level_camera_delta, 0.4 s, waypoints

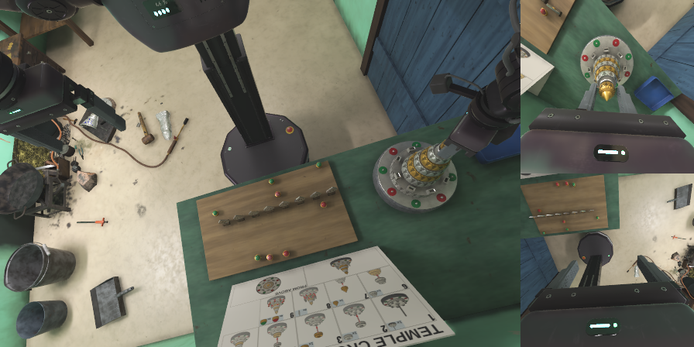R -357 322 198, 0 100 0, -97 0 -24, 110. L 291 543 222, 0 100 0, 64 0 77, 37. Base. Camera 778, -18 93 32, 98 19 0

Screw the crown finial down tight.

R500500500500500500500 L499501499500469500500 B500500500
